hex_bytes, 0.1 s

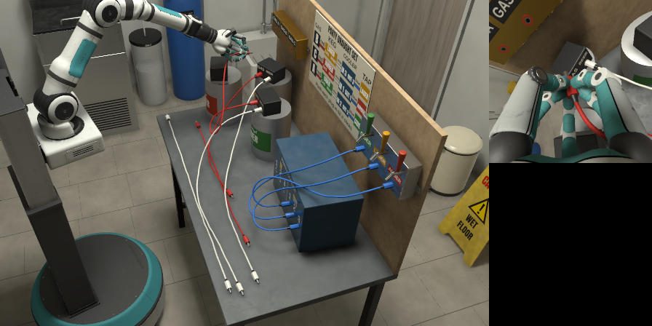R 2 1075 1843, 82 55 17, -54 83 -11, 14, tips 0 -14 142, 13 -4 142, 11 11 142, -11 10 142, -12 -4 141. Base. Camera 1452, 0 68 74, 100 0 0

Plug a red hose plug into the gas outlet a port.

6F276D88584D7997F7FFA800800800800800800800800800800800800800800800800800800
